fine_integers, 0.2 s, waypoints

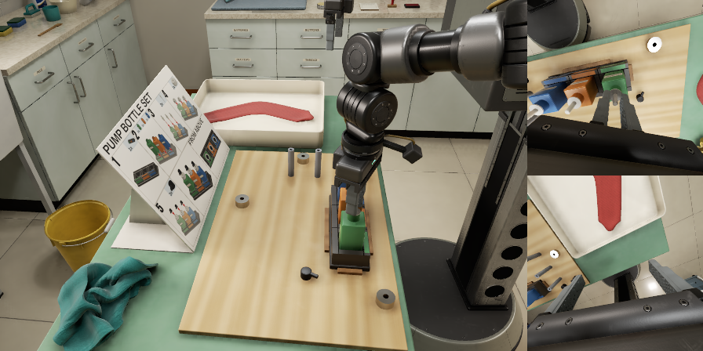R 420 -201 274, 0 0 -100, -31 -95 0, 110. L 440 397 152, 0 0 -100, 51 86 0, 20. Camera 577 1007 668, 4 -81 -59, -100 -3 -4
42025,-20107,27373,31008,-4977,-11,11000,44004,39736,15248,-8242,-30315,8,1956

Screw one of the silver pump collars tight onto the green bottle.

42030,-20126,27367,31010,-4974,-12,11000,43954,39891,17329,-8236,-30312,13,1956
